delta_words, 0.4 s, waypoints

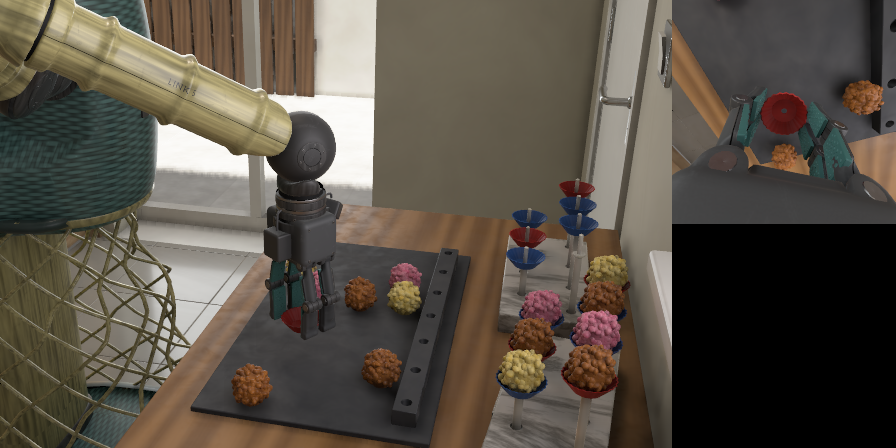R -43 545 956, 0 100 1, 65 1 -76, 54. Base. Camera 627, 0 40 92, 100 0 0

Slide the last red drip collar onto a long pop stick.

R right 135 up 51 away 36 tipaway 0 close 5 B500500500
